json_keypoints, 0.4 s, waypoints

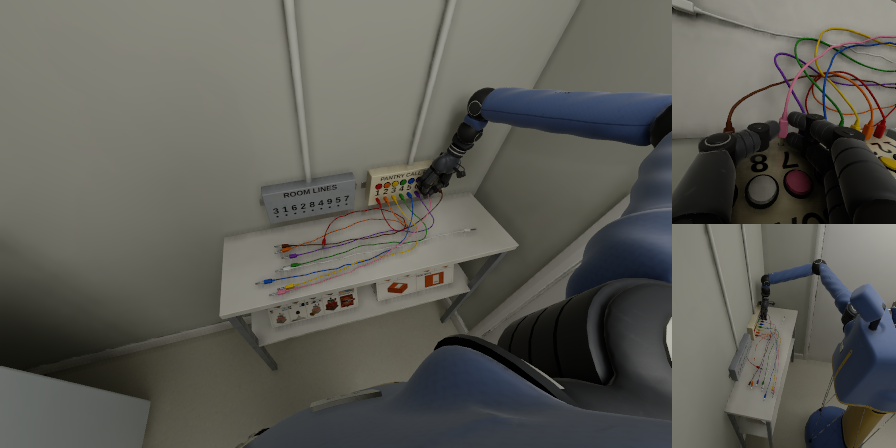R 702 -672 125, 6 29 -96, 7 95 29, 7, tips 0 -16 176, 15 14 177, -15 13 177. Base. Head -22 48. Camera 128 -40 791, 62 -25 -75, -37 -93 0
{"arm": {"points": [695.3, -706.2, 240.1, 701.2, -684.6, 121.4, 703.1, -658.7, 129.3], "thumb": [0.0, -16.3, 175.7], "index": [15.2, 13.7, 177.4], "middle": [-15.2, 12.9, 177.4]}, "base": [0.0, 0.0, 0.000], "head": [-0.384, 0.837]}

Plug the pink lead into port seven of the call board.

{"arm": {"points": [696.3, -705.9, 241.3, 702.8, -683.4, 123.0, 704.5, -659.3, 130.3], "thumb": [0.0, -17.3, 175.7], "index": [15.2, 14.7, 177.4], "middle": [-15.2, 13.9, 177.4]}}
